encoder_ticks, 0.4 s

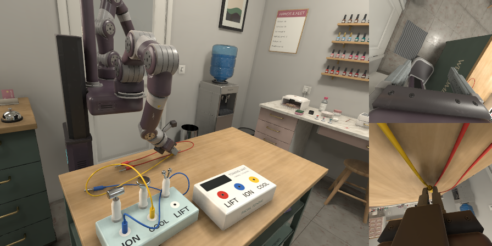R joints 89 51 38 116 -82 -44 145, 216 -339 32, 68 23 -69, -31 95 0, 13. L joints 26 -8 14 143 34 22 149, 300 255 263, 28 -9 -96, 41 -89 21, 94. Torso joints 807. Base. Camera -213 -1046 499, 52 77 -36, 85 -53 9
3058,2627,2483,3365,1119,1548,3694,13,2348,1958,2211,3674,2434,2297,3742,94,807,0,0,2048

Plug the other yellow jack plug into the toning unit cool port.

3023,2426,2442,3457,1093,1529,3568,0,2347,1958,2211,3674,2433,2297,3743,94,807,0,0,2048
